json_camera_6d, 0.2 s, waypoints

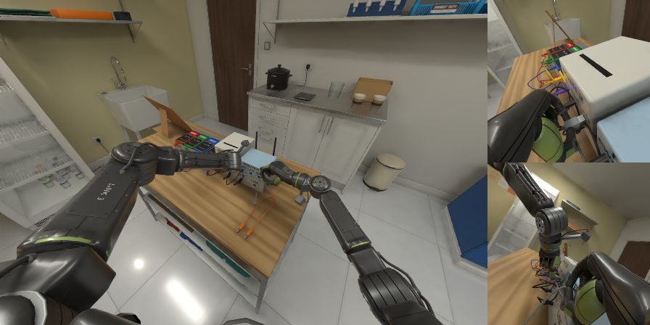R 74 62 674, -63 32 71, -50 -86 -6, 0, tips 18 38 106, 20 47 107, 7 46 62, -10 44 56, -22 42 51. L -74 35 802, 21 48 85, 80 42 -44, 3, tips 19 -33 107, 18 -58 109, 7 -45 63, -10 -43 56, -22 -42 51. Base. Head 16 39. Camera 628, 0 -77 -63
{"right": {"position": [0.074, 0.062, 0.674], "rotation": [-0.590, 0.391, -0.706, -0.503, -0.863, -0.058], "gripper": 0.000, "thumb": [0.018, 0.038, 0.106], "index": [0.020, 0.047, 0.107], "middle": [0.007, 0.046, 0.062], "ring": [-0.010, 0.044, 0.056], "little": [-0.022, 0.042, 0.051]}, "left": {"position": [-0.074, 0.035, 0.802], "rotation": [0.565, -0.772, 0.292, 0.797, 0.418, -0.436], "gripper": 0.003, "thumb": [0.019, -0.033, 0.107], "index": [0.018, -0.058, 0.109], "middle": [0.007, -0.045, 0.063], "ring": [-0.010, -0.043, 0.056], "little": [-0.022, -0.042, 0.051]}, "base": [0.000, 0.000, 0.000], "head": [0.273, 0.681]}

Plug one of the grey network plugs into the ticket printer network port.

{"right": {"position": [0.074, 0.063, 0.674], "rotation": [-0.591, 0.391, -0.706, -0.502, -0.863, -0.058], "gripper": 0.000, "thumb": [0.019, 0.047, 0.101], "index": [0.022, 0.038, 0.101], "middle": [0.007, 0.045, 0.063], "ring": [-0.010, 0.043, 0.056], "little": [-0.022, 0.042, 0.051]}, "left": {"position": [-0.072, 0.034, 0.804], "rotation": [0.566, -0.772, 0.291, 0.796, 0.419, -0.437], "gripper": 0.000, "thumb": [0.021, -0.054, 0.093], "index": [0.023, -0.038, 0.094], "middle": [0.007, -0.045, 0.063], "ring": [-0.011, -0.042, 0.056], "little": [-0.021, -0.042, 0.051]}, "base": [0.000, 0.000, 0.000], "head": [0.273, 0.682]}
